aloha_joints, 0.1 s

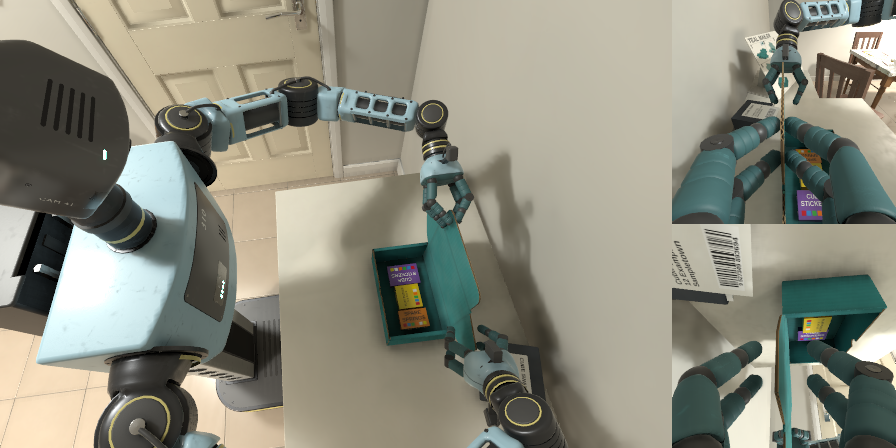R joints 74 49 -79 78 116 -67 -155, 560 -167 964, 5 64 -76, -100 9 2, 40, tips 18 -27 131, 19 29 131, -19 31 132, -19 -30 131. L joints 67 38 -66 69 139 -66 10, 569 57 1055, -3 -95 -32, -100 3 -1, 1, tips 18 7 131, 19 -10 131, -19 -9 132, -19 8 131. Torso joints 716. Base. Camera 324 -246 1659, 2 48 -88, 99 -13 -6
[1.173, 0.659, -1.156, 1.211, 2.424, -1.155, 0.181, 0.01, 0.018, 0.007, 0.131, 0.019, -0.010, 0.131, -0.019, -0.009, 0.132, -0.019, 0.008, 0.131, 1.297, 0.858, -1.377, 1.356, 2.032, -1.176, -2.706, 0.35, 0.018, -0.027, 0.131, 0.019, 0.029, 0.131, -0.019, 0.031, 0.132, -0.019, -0.030, 0.131, 0.716, 0.000, 0.000, 0.000]

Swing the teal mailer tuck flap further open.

[1.173, 0.659, -1.156, 1.211, 2.424, -1.154, 0.182, 0.00, 0.018, 0.006, 0.130, 0.019, -0.010, 0.132, -0.019, -0.007, 0.131, -0.019, 0.007, 0.130, 1.297, 0.858, -1.377, 1.356, 2.032, -1.177, -2.707, 0.27, 0.018, -0.022, 0.131, 0.019, 0.024, 0.131, -0.019, 0.025, 0.132, -0.019, -0.024, 0.131, 0.716, 0.000, 0.000, 0.000]
